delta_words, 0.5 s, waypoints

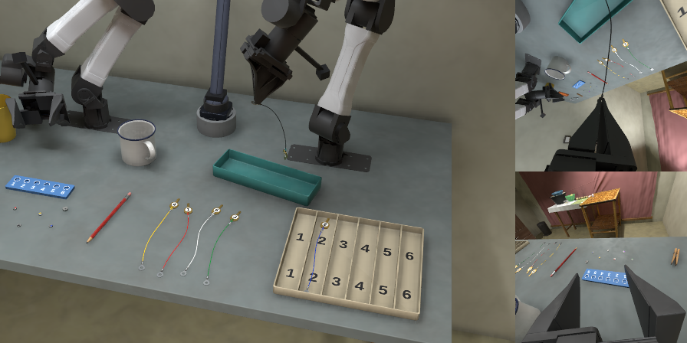R -480 805 1244, 11 33 -94, -99 1 -12, 75. L 21 685 1163, -61 77 -17, 25 -2 -97, 2. Camera 1731, 1 60 80, 100 -2 0

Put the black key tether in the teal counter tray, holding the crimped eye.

L away 10 cw 3 close 2
